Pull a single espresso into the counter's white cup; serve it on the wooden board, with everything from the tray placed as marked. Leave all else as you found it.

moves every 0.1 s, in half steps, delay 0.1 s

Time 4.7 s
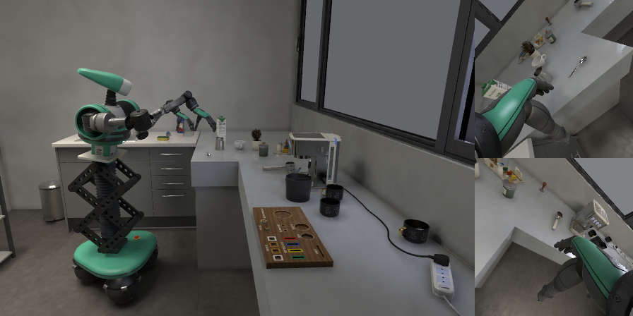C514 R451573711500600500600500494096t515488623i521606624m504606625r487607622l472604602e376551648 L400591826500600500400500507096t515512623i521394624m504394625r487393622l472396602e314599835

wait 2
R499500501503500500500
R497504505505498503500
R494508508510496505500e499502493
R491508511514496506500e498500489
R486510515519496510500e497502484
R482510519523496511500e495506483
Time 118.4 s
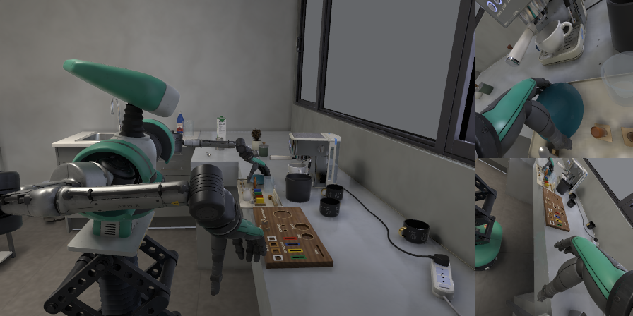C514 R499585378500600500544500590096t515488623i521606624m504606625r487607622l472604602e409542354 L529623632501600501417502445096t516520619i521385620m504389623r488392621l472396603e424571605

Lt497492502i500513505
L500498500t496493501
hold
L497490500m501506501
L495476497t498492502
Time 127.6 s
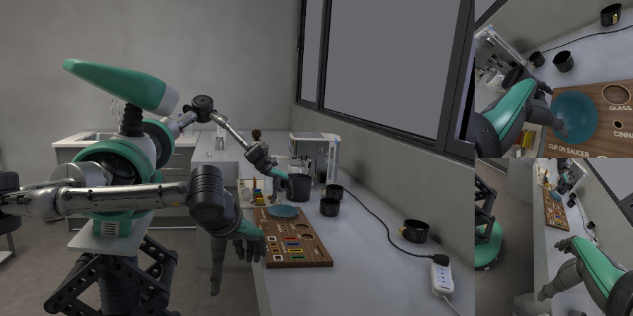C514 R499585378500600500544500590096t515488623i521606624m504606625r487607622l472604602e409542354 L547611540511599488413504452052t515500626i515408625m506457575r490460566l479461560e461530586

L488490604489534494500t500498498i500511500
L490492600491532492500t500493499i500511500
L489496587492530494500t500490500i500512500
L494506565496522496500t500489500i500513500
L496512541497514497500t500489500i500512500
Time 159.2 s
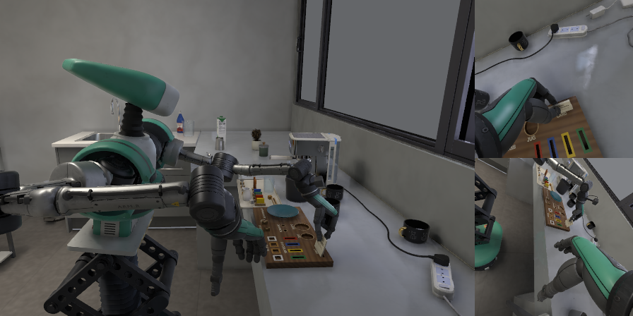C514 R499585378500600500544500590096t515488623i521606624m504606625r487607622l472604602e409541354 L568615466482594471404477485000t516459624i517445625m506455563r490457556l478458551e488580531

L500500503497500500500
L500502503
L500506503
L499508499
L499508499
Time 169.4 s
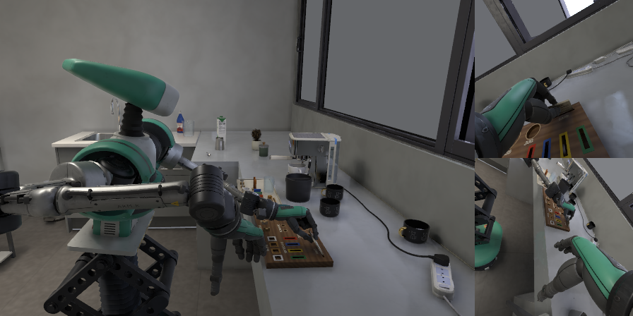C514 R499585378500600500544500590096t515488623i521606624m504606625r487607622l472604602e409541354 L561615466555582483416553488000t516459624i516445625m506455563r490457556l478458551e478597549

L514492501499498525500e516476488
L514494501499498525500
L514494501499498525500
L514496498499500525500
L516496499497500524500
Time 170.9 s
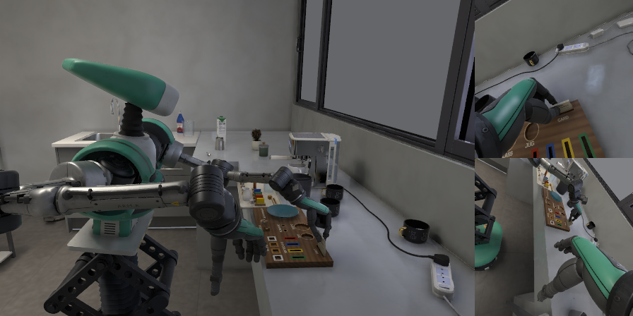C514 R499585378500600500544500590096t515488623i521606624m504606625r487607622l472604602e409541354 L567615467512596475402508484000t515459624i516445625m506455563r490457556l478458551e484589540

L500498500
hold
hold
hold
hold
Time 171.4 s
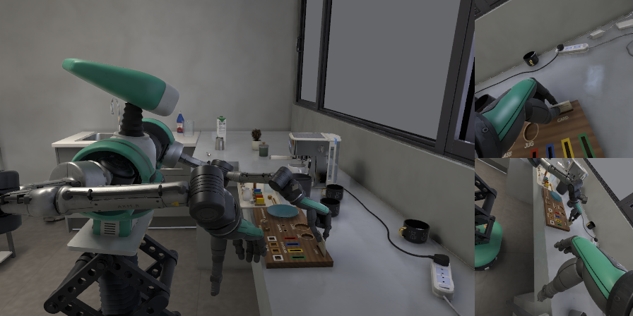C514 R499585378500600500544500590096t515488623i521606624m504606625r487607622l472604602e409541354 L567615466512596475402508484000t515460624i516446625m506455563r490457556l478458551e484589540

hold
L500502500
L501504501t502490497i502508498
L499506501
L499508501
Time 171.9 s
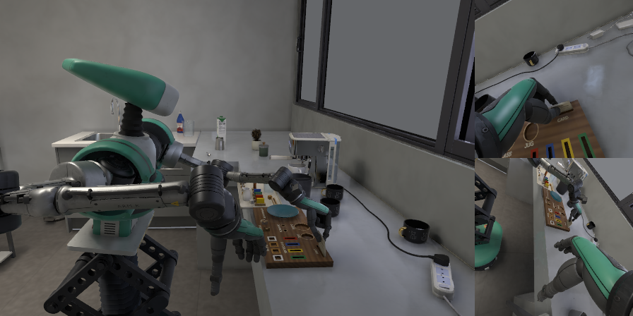C514 R499585378500600500544500590096t515488623i521606624m504606625r487607622l472604602e409541354 L567615467512596475402508484000t515459624i517445625m506455563r490457556l478458551e484589540

L500500500i501510497
hold
hold
hold
L500500500
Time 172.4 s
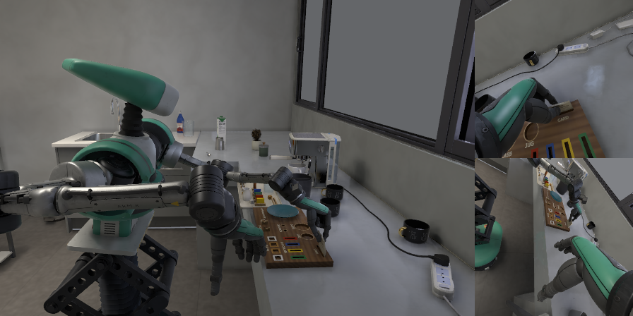C514 R499585378500600500544500590096t515488623i521606624m504606625r487607622l472604602e409541354 L567615467512596475402508484000t515459624i517445626m506455563r490457556l478458551e484589540

hold
L500500500
L497496500502498496500
L494492500502498490500
L492494500504498480500
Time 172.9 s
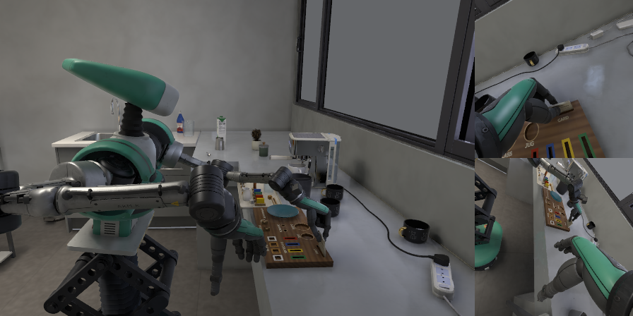C514 R499585378500600500544500590096t515488623i521606624m504606625r487607622l472604602e409541354 L567615467514596476402510484000t515459624i517445626m506455563r490457556l478458551e483589541

L486498499506496473500
L482504498506496468500
L482504498506496465500
L485506498506496468500
L487502498504496475500
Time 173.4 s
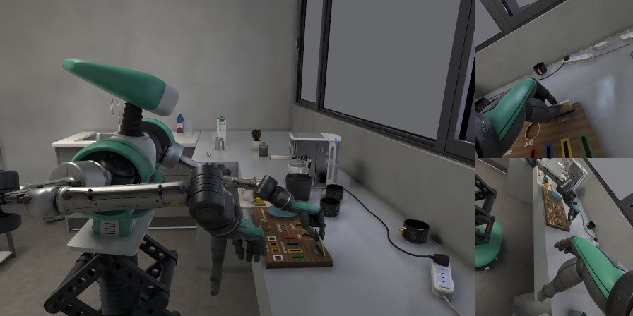C514 R499585378500600500544500590096t515488623i521606624m504606625r487607622l472604602e409541354 L565615467536591481407533482000t515459624i517445626m506455563r490457556l478458551e480594544

L490502498502498482500
L494502500503498489500e498500504
hold
hold
L500500500
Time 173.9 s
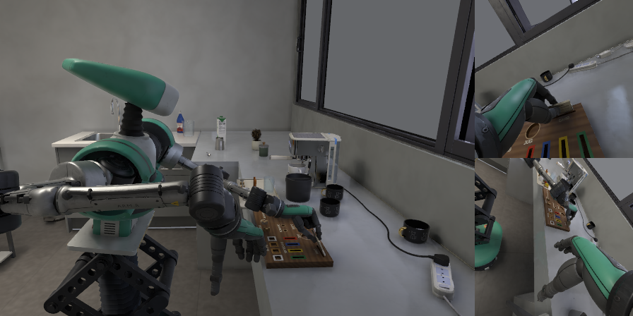C514 R499585378500600500544500590096t515488623i521606624m504606625r487607622l472604602e409541354 L563615467550585485414547481000t515459624i517445626m506455563r490457556l478458551e479596545

L500500500497502497500
L499502501496504493500
L497504503496506490500
L496504501496506490500
L494504500
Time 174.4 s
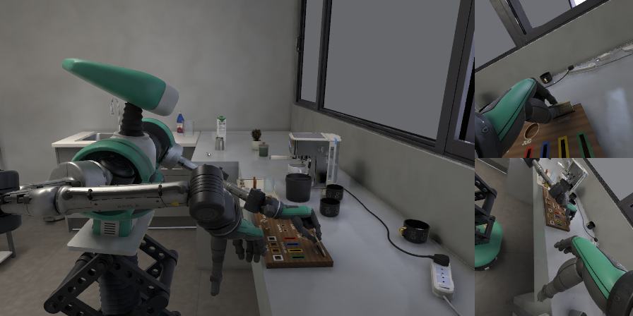C514 R499585378500600500544500590096t515488623i521606624m504606625r487607622l472604602e409541354 L563615467553582481416551482000t515459624i517445626m506455563r490457556l478458551e477597548

L494504500500502497500
L494502500
L494502500
L496502501
L497502500500500503500
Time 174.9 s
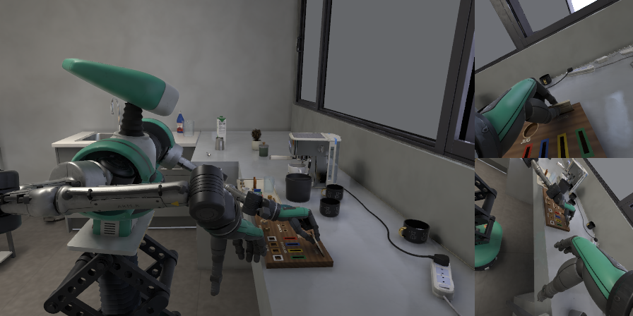C514 R499585378500600500544500590096t515488623i521606624m504606625r487607622l472604602e409541354 L562616467555581480417552483000t515459624i517445626m506455563r490457556l478458551e477598549

L501500499498498510500
L507496499498498518500
L511494501500498524500
L514492501500498527500
L516492499498498528500
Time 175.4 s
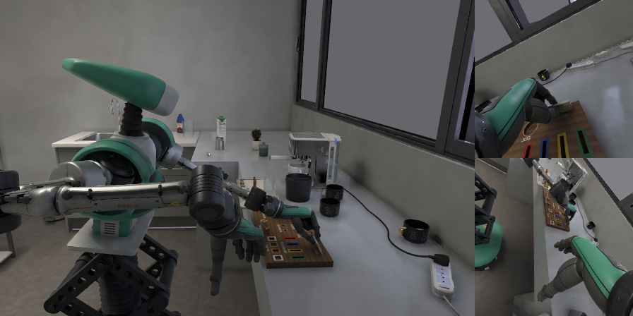C514 R499585378500600500544500590096t515488623i521606624m504606625r487607622l472604602e409541354 L563616467544588480410540482000t515459624i517445626m506455563r490457556l478458551e479596546

L514496501497498530500
L514496501498498528500e520474480
L516498499498498528500
L514496498499500525500
L513498499497500524500
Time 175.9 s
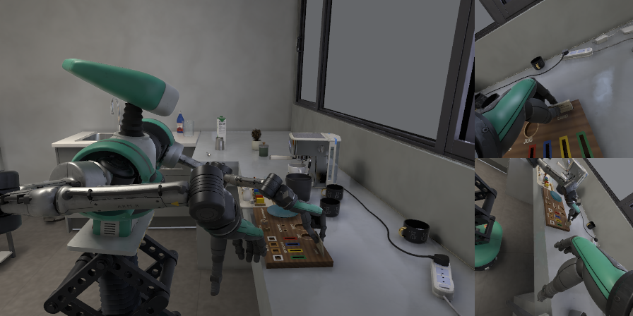C514 R499585378500600500544500590096t515488623i521606624m504606625r487607622l472604602e409541354 L566616466520596479403516480000t515459624i517445626m506455563r490457556l478458551e483590540

L510502502496498520500
L508504503495498512500
L504508504493500507500
L501508507490500501500
L498510507t503491497i501510496
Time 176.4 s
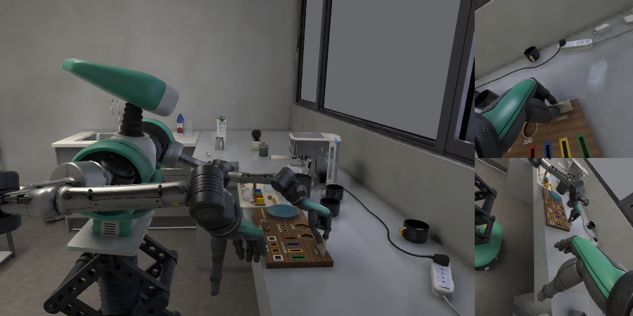C514 R499585378500600500544500590096t515488623i521606624m504606625r487607622l472604602e409541354 L567617466508597475402503479000t515459624i517445626m506455563r490457556l478458551e484588537

L500510503497500500500
hold
hold
Lt502491497i501509496
L500502500t501496499i501504499
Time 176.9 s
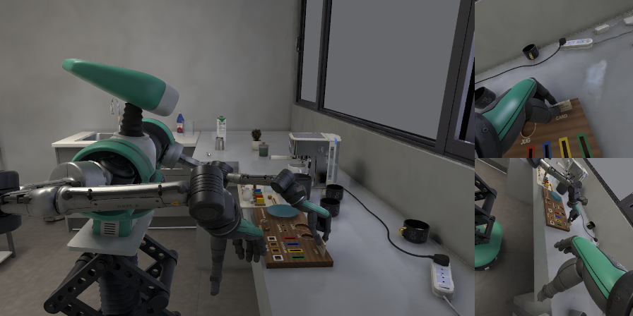C514 R499585378500600500544500590096t515488623i521606624m504606625r487607622l472604602e409541354 L567618467508596472402502479000t516460624i516445625m506455563r490457556l478458551e483590539

Lt500501500i500500501
Li500499500
Lt500502500i500499499
Lt500502500i499498499
Lt500503500i499496500
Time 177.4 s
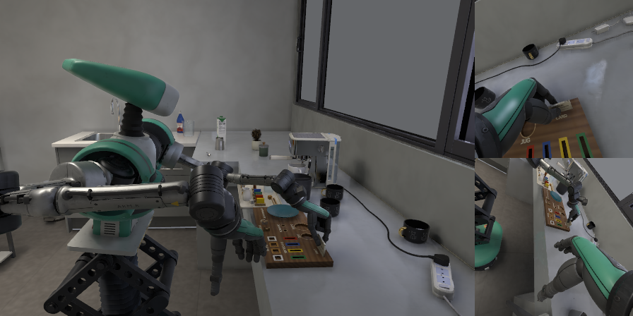C514 R499585378500600500544500590096t515488623i521606624m504606625r487607622l472604602e409541354 L567619467508596472402502479000t515462625i516444625m506455563r490457556l478458551e483590539

Lt500506500i499494500m500500502r500501502l500500502
Li500496500m500501507r500502506l501502505
Li500498500m500501505r500502504l501503505
Lm500501507r500502506l501502505
L499488501m500499504r500501505l500500503
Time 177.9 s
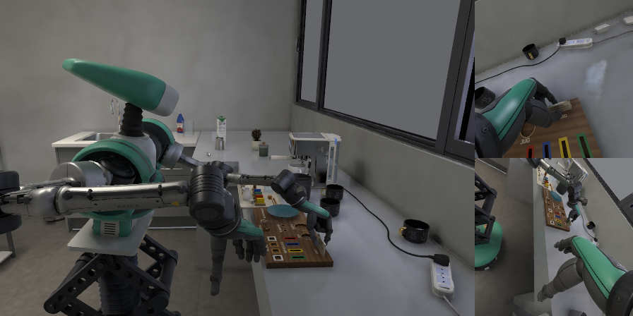C514 R499585378500600500544500590096t515488623i521606624m504606625r487607622l472604602e409541354 L567619467508596472402502479006t515468625i516438625m506456568r490459561l479460556e483590539

L499468501l500500502
L497450508m500500502l500500502
L493442519r500500501
L483450544501500499500r500500501e500486543
L473468572503502500500m500500501
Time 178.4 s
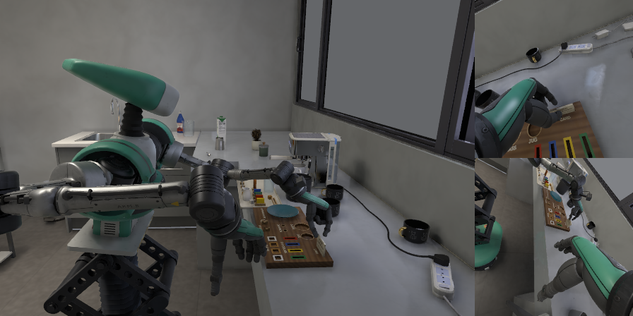C514 R499585378500600500544500590096t515488623i521606624m504606625r487607622l472604602e409541354 L566609469508596472402502479006t515468625i516438625m507456573r490460565l478461559e484587543

L465484593506502500500m500500501
L460492603507502502500
L460494605
L460498608505502503500
L458498610507502502500e450498591
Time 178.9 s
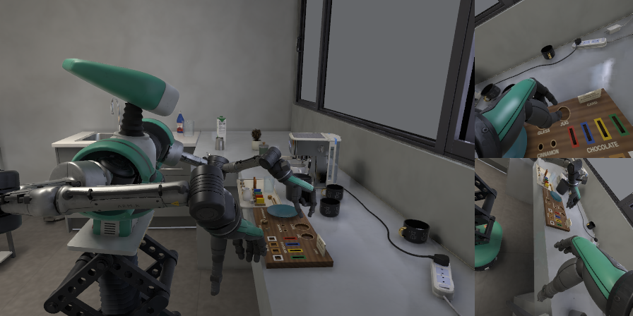C514 R499585378500600500544500590096t515488623i521606624m504606625r487607622l472604602e409541354 L558605491508597476402503480006t515468625i516439625m507456574r490460566l478461559e478589560

L458498610507502502500e443492589
L458498610506502500500e437490586
L458498610506502500500
L458500610507502502500
L458498610505502503500
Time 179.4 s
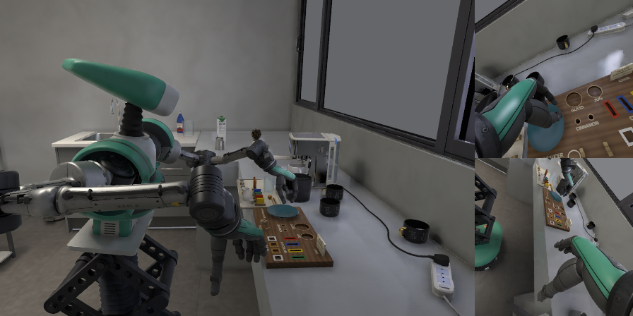C514 R499585378500600500544500590096t515488623i521606624m504606625r487607622l472604602e409542354 L548605519508598481402505482006t515468625i516439625m507456574r490460566l478461559e463588583

L457498608505502503500
L457498608507502502500
L459498607
L460498608506502500500
L458496610506502500500
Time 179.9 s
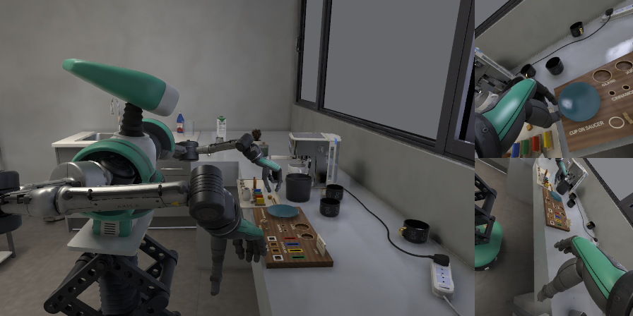C514 R499585378500600500544500590096t515488623i521606624m504606625r487607622l472604602e409541354 L537604548507599486401505484006t515468625i516439625m507456574r490460566l478461559e442579599

L458496610507502502500
L459498607507500502500
L460498608506500500500
L460496608506502500500
L458496610506502500500e438416491
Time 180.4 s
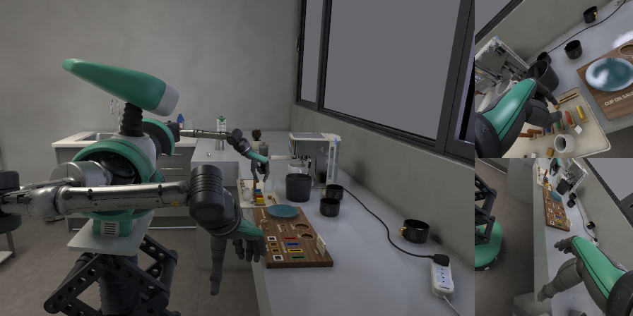C514 R499585378500600500544500590096t515488623i521606624m504606625r487607622l472604602e409541354 L525604578507599492401505486006t515468625i516439625m507456574r490460566l478461559e416551607

L458498610506502500500
L458498610506500500500
L459504604506500500500
L460508600506502500500
L465518593504502502500
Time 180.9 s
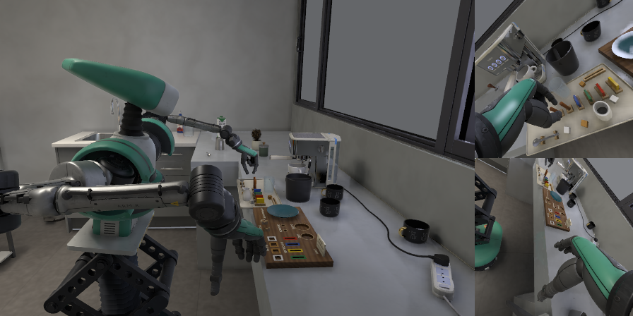C514 R499585378500600500544500590096t515488623i521606624m504606625r487607622l472604602e409541354 L516604603506600496401506488006t515468625i516439625m507456574r490460566l478461559e406540604

L468530585504502502500
L473546569504500502500
L479560551506500500500
L487564530
L494558514
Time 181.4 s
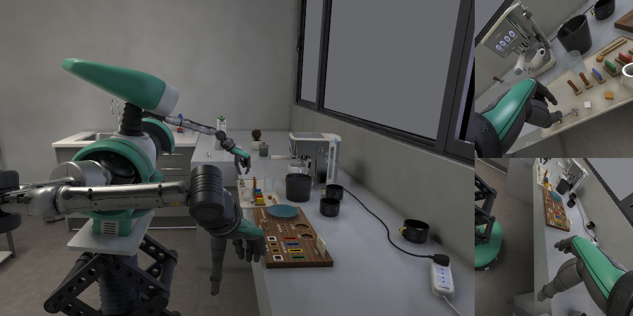C514 R499585378500600500544500590096t515488623i521606624m504606625r487607622l472604602e409541354 L509613623506600499401506489006t515468625i516439625m507456574r490460566l478461559e404541604

L498540504
L500520500
hold
hold
hold
hold
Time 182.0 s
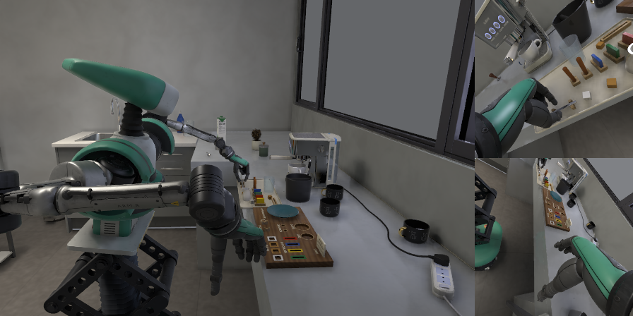C514 R499585378500600500544500590096t515488623i521606624m504606625r487607622l472604602e409541354 L508622625506600500401506489006t515468625i516439625m507456574r490460566l478461559e406543605

L500488492
L502482482
L503492476500498500500
L501510477
L501514486
hold
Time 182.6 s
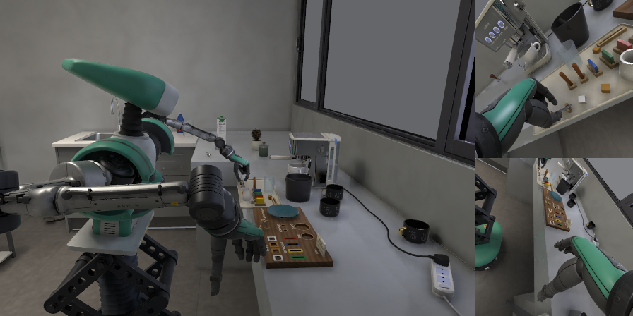C514 R499585378500600500544500590096t515488623i521606624m504606625r487607622l472604602e409541354 L508621621506600500401506488006t515468625i516439625m507456574r490460566l478461559e406541604

hold
hold
hold
hold
L501506516
L497512530
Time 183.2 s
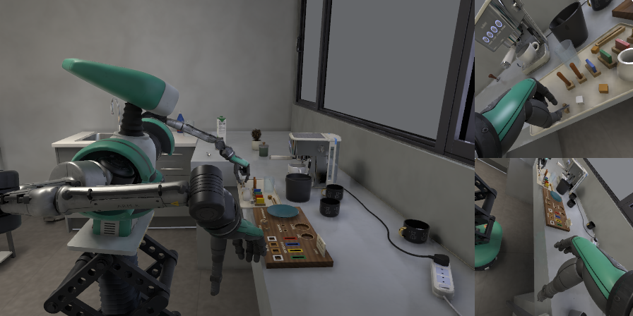C514 R499585378500600500544500590096t515488623i521606624m504606625r487607622l472604602e409541354 L509621621506600500401506488006t515468625i516439625m507456574r490460566l478461559e406542604

L497522527500498500500
L498524515
L500518506
L500506503
hold
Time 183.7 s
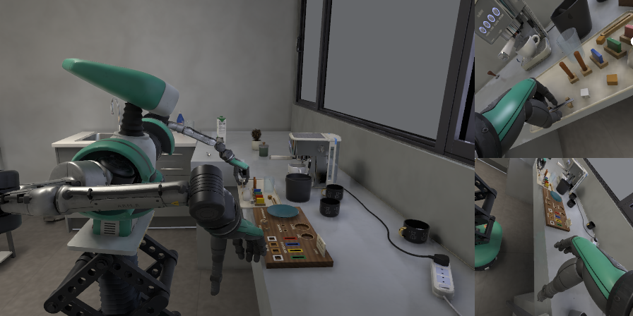C514 R499585378500600500544500590096t515488623i521606624m504606625r487607622l472604602e409541354 L508626625506600500401506487006t515468625i516439625m507456574r490460566l478461559e407545605

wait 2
Lt500496500i500502500
Lt499494500i500504500
Li500505500
Lt500494500i501505500
Lt500494500i500505500
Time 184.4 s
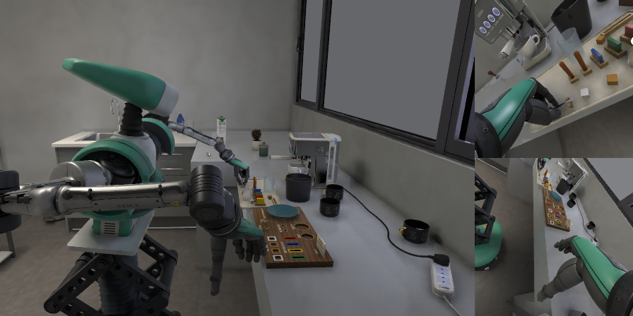C514 R499585378500600500544500590096t515488623i521606624m504606625r487607622l472604602e409541354 L508626625506600500401506487000t515462625i516443626m507456574r490460566l478461559e407545605

Lt500498500i500502500
Lt501495498i501505498m500500499r500500499l501500499
Lt501493497i501508497m500500497r500500497l501500497
L500498500
L500480500t501491497i502509497m500500497r500500497
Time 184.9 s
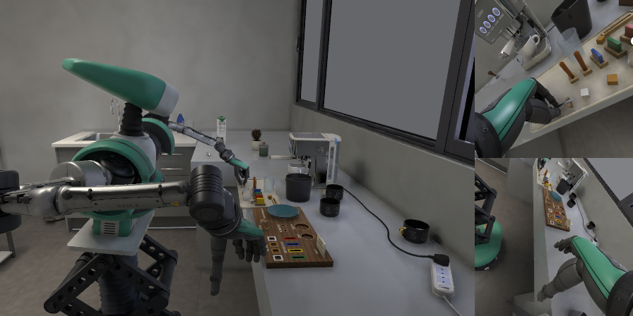C514 R499585378500600500544500590096t515488623i521606624m504606625r487607622l472604602e409541354 L508626625506600500401506487000t515461625i516444626m507456571r490460564l479460557e407545605

L500458500m500500497r500500497l500500498
L502438493m500500497l500500498
L503430479m500500497r500500497l500500498
L509442449m500500497l500499498
L514460420501500501500
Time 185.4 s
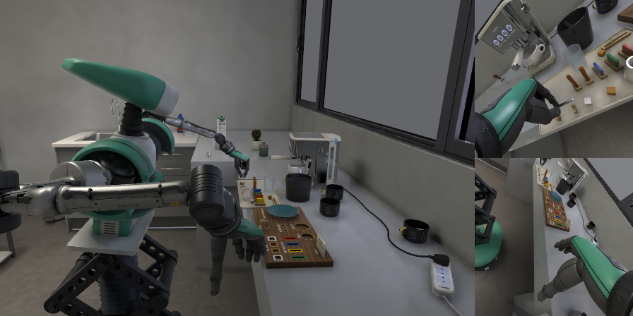C514 R499585378500600500544500590096t515488623i521606624m504606625r487607622l472604602e409541354 L509612621506600501401506487000t515461624i517444626m507456567r490460560l479460554e404539603

L519480398m500500498r500499498l500499498
L519488389
L519494386500500500500
L519494384r499499499
L519496384500500500500
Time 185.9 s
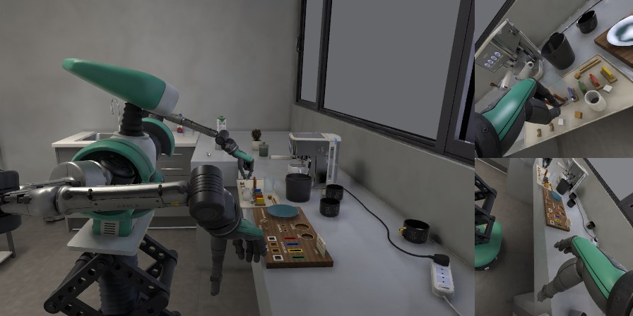C514 R499585378500600500544500590096t515488623i521606624m504606625r487607622l472604602e409541354 L513609596505600502401506487000t515461624i517444626m507456565r490459558l478459552e406536603

L521496385
L521496385501500501500
L521496385
L519496386501500499500
L519496386
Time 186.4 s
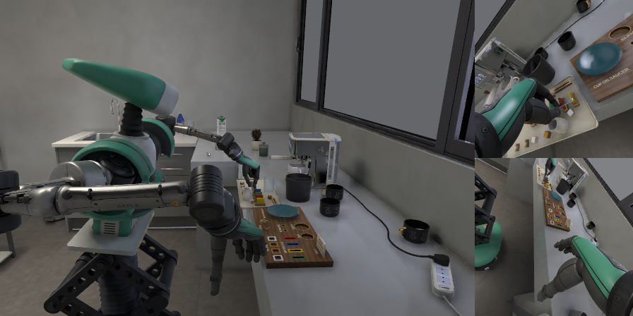C514 R499585378500600500544500590096t515488623i521606624m504606625r487607622l472604602e409541354 L518608564505600504401506487000t515461624i517444626m507456565r490458557l478459552e420558607

L519494386e599628470
L519494384501500501500e612614454
L519494381e614596438
L518496382503500500500e612576427
L518496385e605554420
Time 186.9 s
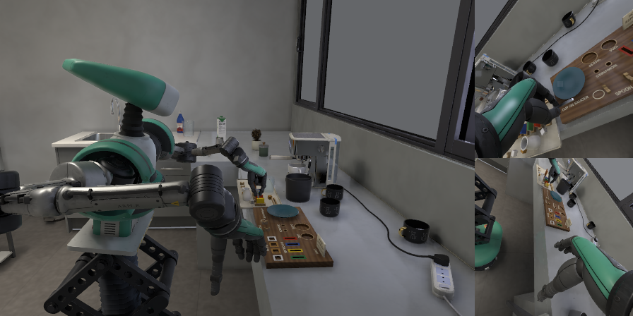C514 R499585378500600500544500590096t515488623i521606624m504606625r487607622l472604602e409541354 L523607534505600505401506486000t515461624i517444626m507456565r490458557l478459552e447586594

L518500388503500500500e597540416
L517504393e584530417
L515514403e567522422
L511532426500500500500t502491498r500499500
L507546451
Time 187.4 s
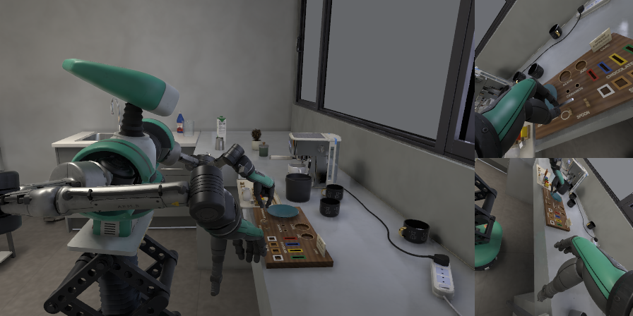C514 R499585378500600500544500590096t515488623i521606624m504606625r487607622l472604602e409541354 L527610509505600506401506485000t515461625i517444626m507456565r490458557l478459552e466594575

L503554479500500500500
L500550494
L500532500
hold
hold
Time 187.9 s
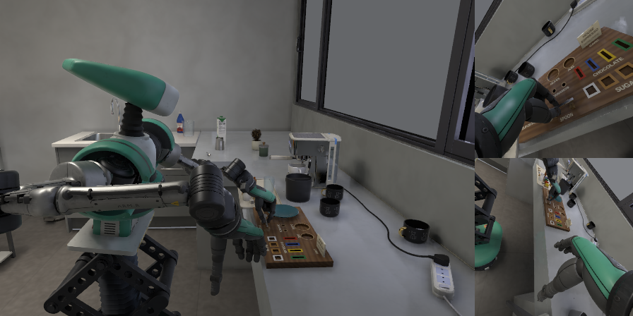C514 R499585378500600500544500590096t515488623i521606624m504606625r487607622l472604602e409541354 L528619506505600506401506485000t515461625i517444626m507456565r490458557l478459552e465597573

hold
L499500501499500499500
L496504501497500494500
L496506501496498493500
L496506501496498493500
L497506500
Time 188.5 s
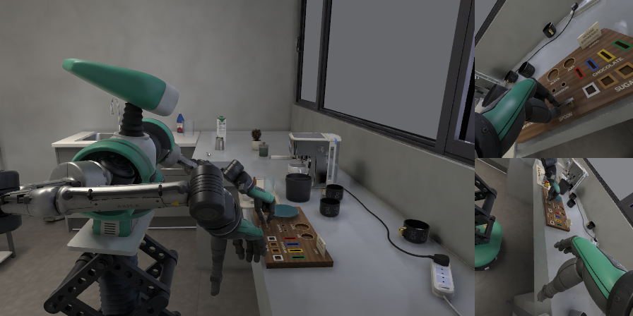C514 R499585378500600500544500590096t515488623i521606624m504606625r487607622l472604602e409541354 L528620506508600504402509484000t515461625i517444626m507456565r490458557l478459552e463598575

L500506500
L500506500499500499500
L500508500
L500506500
hold
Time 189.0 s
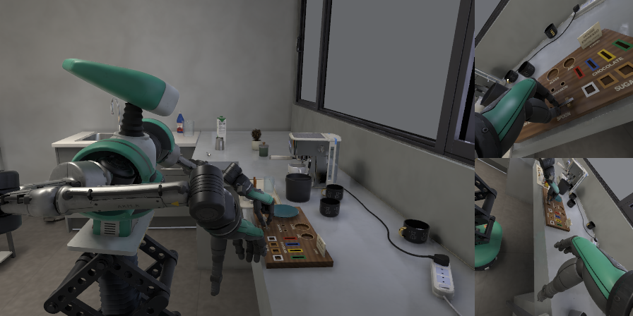C514 R499585378500600500544500590096t515488623i521606624m504606625r487607622l472604602e409541354 L527622506510599503402511484000t515461625i517444626m507456565r490458557l478459552e462599575

L500500500
hold
hold
Lt501495499i500504499
Lt500501500i500501500
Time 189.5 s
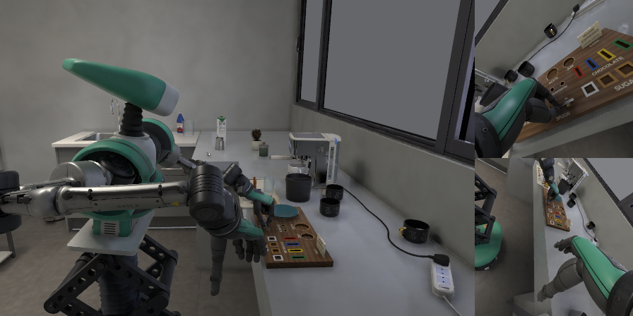C514 R499585378500600500544500590096t515488623i521606624m504606625r487607622l472604602e409541354 L527622506510599503402511484000t515461625i517444626m507456565r490458557l478459552e462599575

Li500499500
Lt500502500i500499500
Lt500502500i500498500
Lt500503500i500497500
Lt500509499i499492499m500501503r500501502l500501502
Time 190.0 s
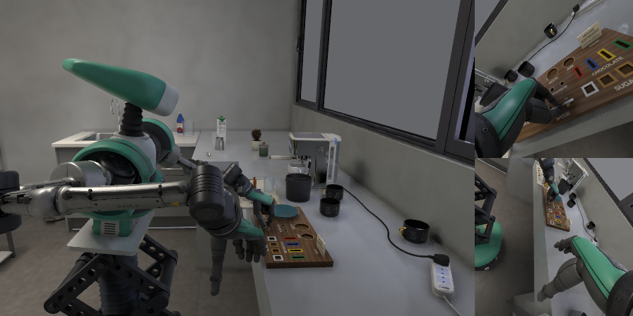C514 R499585378500600500544500590096t515488623i521606624m504606625r487607622l472604602e409541354 L527622506510599503402511484000t515463625i517442626m507456565r490458557l478459552e462599575

Lm500502504r500502504l500501504
Li499496500m500500507r501503504l500501503
Lt500502500i499499500r500501505
L500488500r500500504l501500502
L500470500m499500502r500499504
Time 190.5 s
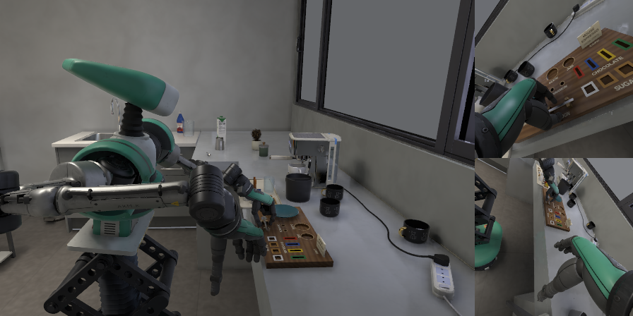C514 R499585378500600500544500590096t515488623i521606624m504606625r487607622l472604602e409541354 L527622506510599503402511484011t515472624i516435625m507456572r490460563l478460556e462599575

L498456515m499500502r500500502
L496454544501498501500r500500501l500500502e493474531
L497460575500496503500m500500501e473468554
L496474595499494501500e452466567
L494486607499494501500
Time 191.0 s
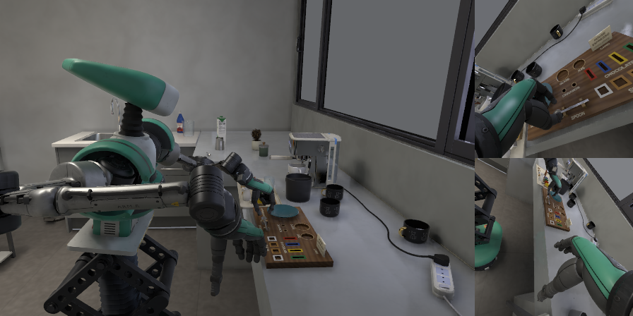C514 R499585378500600500544500590096t515488623i521606624m504606625r487607622l472604602e409541354 L527612516509600503402510483011t515471625i515435625m506457574r490460566l478460559e457592584

L494490613500496503500l500501501
L495490614500496503500
L495490614499494501500
L494490613499494501500
L494490613499494501500
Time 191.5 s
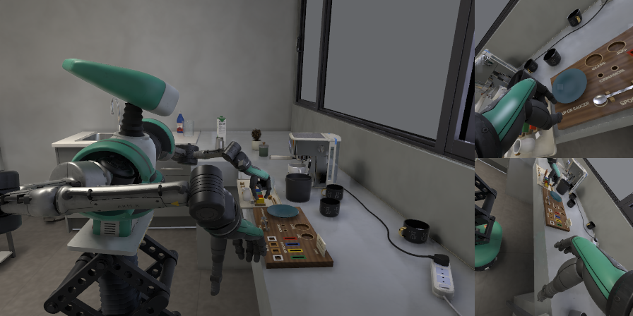C514 R499585378500600500544500590096t515488623i521606624m504606625r487607622l472604602e409541354 L526610542508600503403508479011t515471625i515435625m506457574r490460566l478461560e442583598

L495490614500494503500
L495490614500494503500
L495490614499494501500
L494490613499494501500
L494490613500494500500
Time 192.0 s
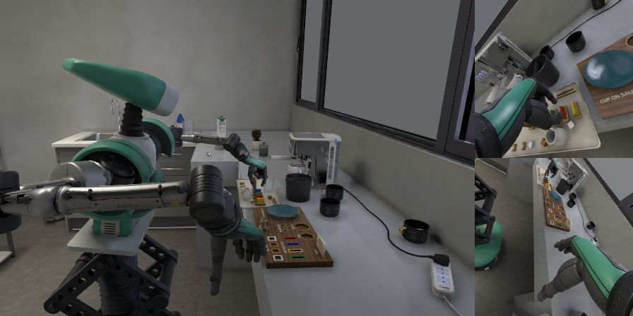C514 R499585378500600500544500590096t515488623i521606624m504606625r487607622l472604602e409541354 L524607574506600502404506474011t515471625i515435625m506457574r490460566l478461560e420558607

L495490614501494501500
L495492612500494503500
L495494606e483476496
L495500590499496501500
L496508571500496500500
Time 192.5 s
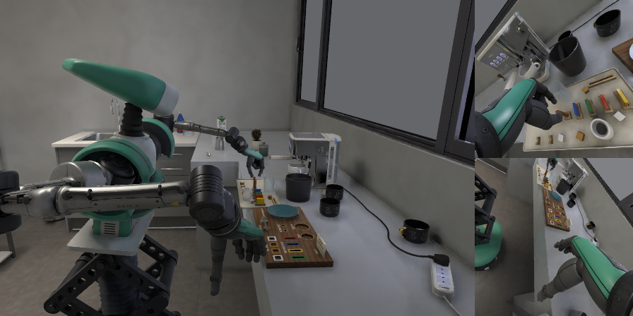C514 R499585378500600500544500590096t515488623i521606624m504606625r487607622l472604602e409542354 L523605602504600502405504470011t515471625i515435625m506457574r490460566l478461560e414548606

L498510542
L499506517
hold
hold
hold
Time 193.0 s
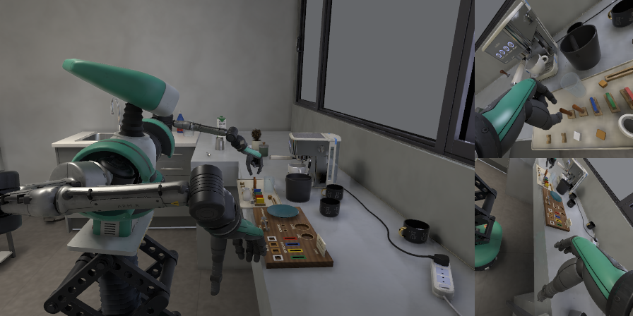C514 R499585378500600500544500590096t515488623i521606624m504606625r487607622l472604602e409542354 L523607610504600502405504468011t515471625i515435625m506457574r490460566l478461560e413547606

hold
hold
hold
L499500499
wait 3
L500510500
L500522500
L500528500
